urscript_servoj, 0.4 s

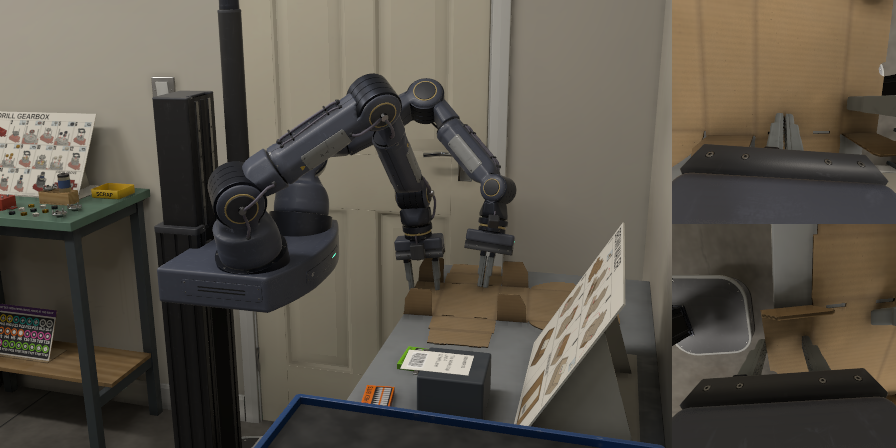R joints -32 67 13 96 -57 39 -7, 385 108 12, 12 1 -99, 99 8 12, 50. L joints 21 60 26 84 -33 50 -69, 519 148 17, -9 -31 -95, -99 -2 10, 2. Torso joints 540. Base. Camera 775 -1660 684, -31 91 -28, 95 32 -3
servoj([-0.5561, 1.1716, 0.2300, 1.6834, -0.9884, 0.6834, -0.1164]) # right
rq_move(138) # right
servoj([0.3613, 1.0437, 0.4522, 1.4618, -0.5788, 0.8654, -1.2046]) # left
rq_move(249) # left
set_torso([0.540])
set_base([0.000, 0.000, 0.0000])

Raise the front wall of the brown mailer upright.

servoj([-0.5510, 1.1532, 0.2358, 1.6725, -0.9809, 0.7009, -0.1342]) # right
servoj([0.3623, 1.0655, 0.4424, 1.4552, -0.5875, 0.8515, -1.2061]) # left
rq_move(239) # left
set_torso([0.539])
